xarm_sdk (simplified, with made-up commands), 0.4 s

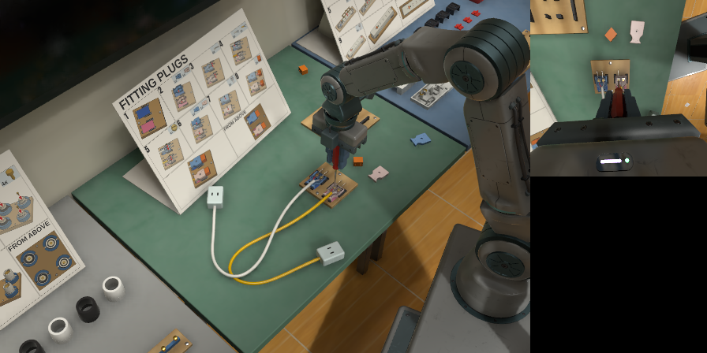R 450 -124 872, 0 0 -100, -97 25 0, 20. Base. Camera 147 788 1932, 30 -57 -76, -90 -44 -2
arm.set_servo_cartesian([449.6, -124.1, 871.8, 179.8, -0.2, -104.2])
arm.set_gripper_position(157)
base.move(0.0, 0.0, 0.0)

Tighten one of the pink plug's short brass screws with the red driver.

arm.set_servo_cartesian([449.6, -123.8, 875.9, 179.8, -0.3, -94.1])
arm.set_gripper_position(114)
